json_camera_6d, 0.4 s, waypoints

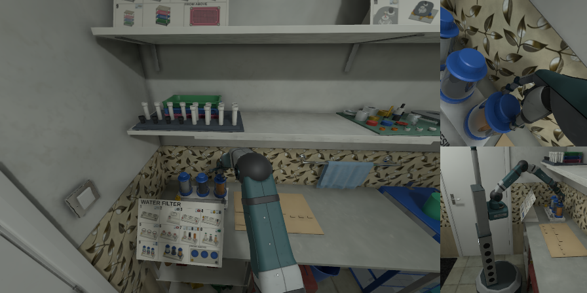R 1 193 955, 0 86 51, -17 -50 85, 17, tips -6 25 124, 37 68 126, 6 45 69. Base. Camera 847, 0 -86 -50
{"arm": {"position": [0.001, 0.193, 0.955], "rotation": [-0.985, 0.087, -0.151, -0.175, -0.498, 0.849], "gripper": 0.017, "thumb": [-0.006, 0.025, 0.124], "index": [0.037, 0.068, 0.126], "middle": [0.006, 0.045, 0.069]}, "base": [0.000, 0.000, 0.000]}

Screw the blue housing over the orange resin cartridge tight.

{"arm": {"position": [0.001, 0.194, 0.955], "rotation": [-0.984, 0.087, -0.153, -0.176, -0.498, 0.849], "gripper": 0.009, "thumb": [0.005, 0.029, 0.124], "index": [0.027, 0.063, 0.124], "middle": [0.006, 0.045, 0.068]}, "base": [0.000, 0.000, 0.000]}
